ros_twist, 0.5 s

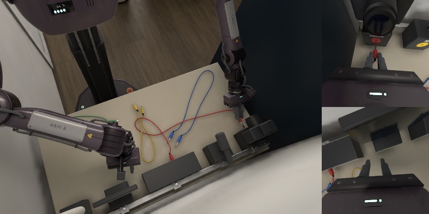R 569 -33 104, 33 -9 -94, -25 -97 0, 30. L 541 515 58, 71 0 -70, 0 -100 0, 12. Base. Camera 676 -9 975, -31 22 -92, 40 91 8

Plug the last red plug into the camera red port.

right_twist: {linear: {x: 0.001, y: 0.000, z: 0.000}, angular: {x: 0.00, y: 0.00, z: 0.00}}
right_gripper: {position: 0.030}
left_twist: {linear: {x: 0.029, y: -0.001, z: -0.001}, angular: {x: 0.00, y: 0.00, z: -0.01}}
left_gripper: {position: 0.000}
cmd_vel: {linear: {x: 0.000, y: 0.000}, angular: {z: 0.000}}
